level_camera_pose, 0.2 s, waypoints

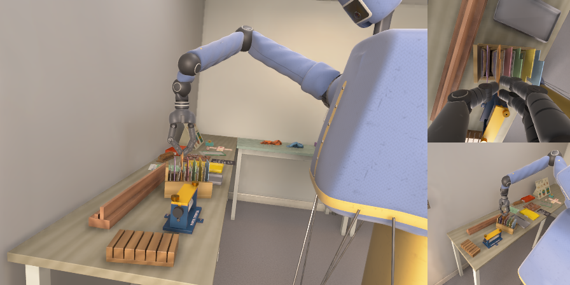R -114 222 1028, 8 100 2, 98 -8 19, 0, tips 0 -11 176, 15 9 178, -15 9 178. Camera 428, 2 17 99, 100 -9 0
R471555507508600502598492519000t500500500i500500500m500500500

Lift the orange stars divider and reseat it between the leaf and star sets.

R470554507508600502598492519000t500510495i500491496m500493497
